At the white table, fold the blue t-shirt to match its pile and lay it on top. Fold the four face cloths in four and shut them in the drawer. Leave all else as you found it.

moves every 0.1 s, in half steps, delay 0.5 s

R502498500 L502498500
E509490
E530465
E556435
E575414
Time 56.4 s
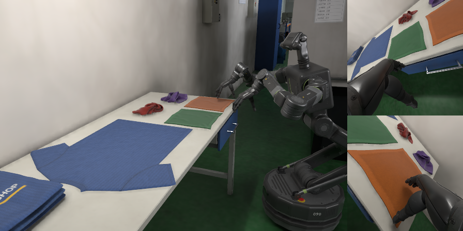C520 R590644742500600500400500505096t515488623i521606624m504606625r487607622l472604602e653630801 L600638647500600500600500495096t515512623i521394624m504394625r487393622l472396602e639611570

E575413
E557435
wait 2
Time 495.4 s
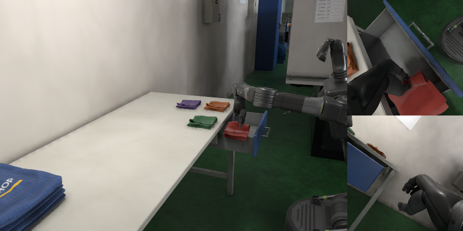C520 R689670728435571528436429530034t515522624i521572626m504572625r488571622l473574609e774586706 L595662643481588457463453420005t515470625i521449626m504451626r487453621l472451609e604598569

L513536523505500497500
L514534525508500498500
L514534525510500498500
L514532526507500497500
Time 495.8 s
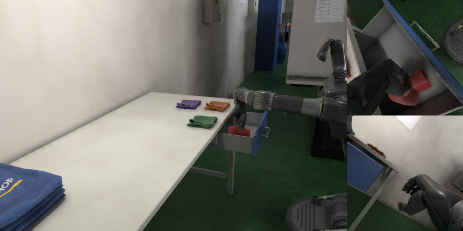C520 R689670728435571528436429530034t515522624i521572626m504572625r488571622l473574609e774586706 L597670648483590460462456418005t515470625i521449626m504451626r487453621l472451609e605603572

L512532525505500497500
L513526523505500497500e513516523
L509516514
L505506506
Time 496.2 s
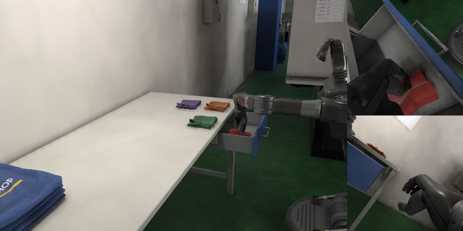C520 R689670728435571528436429530034t515522624i521572626m504572625r488571622l473574609e774586706 L600679654484592465461462416005t515470625i521449626m504450627r487453621l472451609e607610576

hold
hold
hold
hold
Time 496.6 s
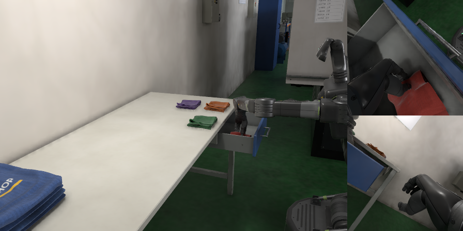C520 R689670728435571528436429530034t515522624i521572626m504572625r488571622l473574609e774586706 L602684659486594468461465415005t515469625i521449626m504450627r487452621l472451609e609614580

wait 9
L503498501504500498500t505455477i497525487m501514492
L503498503505500497500t503469487i498513494m500503496r500492501l498493501
L504496505507500497500t500495497i500489501m500487500r500482501l498481501
L504496505508500498500t500512500i500478500m500475499r499476501l500474500
L503496503508500498500t500517499i501479499m500477498r501478500
L503496503507500497500t500518500i501481497m500484498r501488499
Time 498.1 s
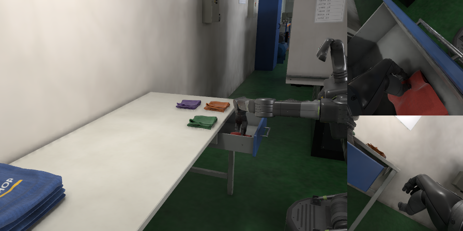C520 R689670728435571528436429530034t515522624i521572626m504572625r488571622l473574609e774586706 L603685659486594468461465415005t515469625i521449626m504450627r487452621l472451609e609614580

L503496505507500497500t500508500i500493499m500495500r501494499l501495499
L504496505507500497500t500501501i500499500
L503496503505500497500m500501500r500499500
L503496503505500497500t500498500
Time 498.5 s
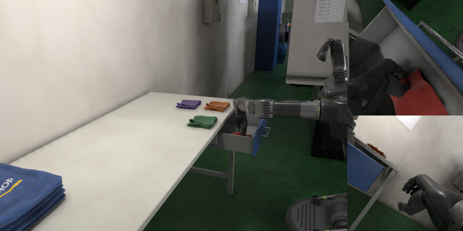C520 R689670728435571528436429530034t515522624i521572626m504572625r488571622l473574609e774586706 L603685661488595472460470413017t515469624i521437627m504437627r487436623l470434611e609615579

L503496503508500498500
L503496503508500498500
L502496504507500497500
L503494505507500497500
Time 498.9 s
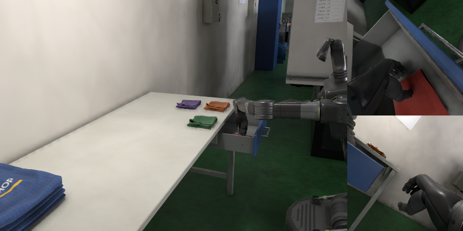C520 R689670728435571528436429530034t515522624i521572626m504572625r488571622l473574609e774586706 L604685662490597477460475412048t515485624i521422625m504423626r487423622l472422609e608616578

L504482505
L503468503504500498500
L503446503
L503430501502500499500e496462500
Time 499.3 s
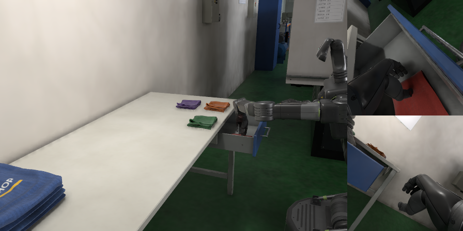C520 R689670728435571528436429530034t515522624i521572626m504572625r488571622l473574609e774586706 L604684663491598482459480411045t515483624i521423625m504423625r487423622l472422609e607617576

L503422501e497454499
L501422497e497456499
L501422497e500460500
L501422497e503462501
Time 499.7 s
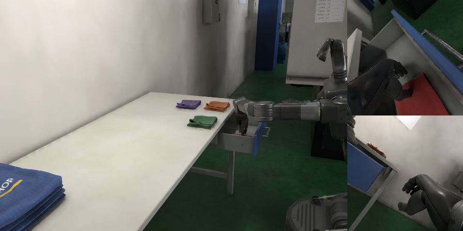C520 R689670728435571528436429530034t515522624i521572626m504572625r488571622l473574609e774586706 L605681665493599485459484410045t515483624i521423625m504423625r487423622l472422609e607617576

L501422497e503462503
L501424497e504462505
L501424497e506462504
L500422496e508460507
